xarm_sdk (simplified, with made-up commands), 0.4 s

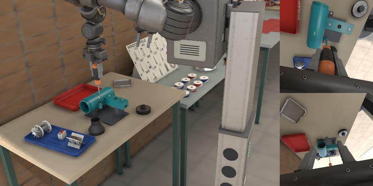R 470 -312 259, 0 53 -85, -100 0 0, 54. L 508 94 238, 1 0 -100, -99 17 -1, 29. Base. Camera -284 1199 791, 42 -80 -44, -90 -44 -4
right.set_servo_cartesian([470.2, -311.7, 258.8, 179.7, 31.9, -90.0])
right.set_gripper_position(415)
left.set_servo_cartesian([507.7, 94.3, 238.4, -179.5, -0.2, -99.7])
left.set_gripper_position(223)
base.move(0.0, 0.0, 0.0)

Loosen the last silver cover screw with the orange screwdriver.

right.set_servo_cartesian([470.6, -311.3, 258.5, 179.7, 31.8, -90.1])
left.set_servo_cartesian([508.7, 94.6, 235.1, -179.6, -0.2, -69.4])
left.set_gripper_position(1)
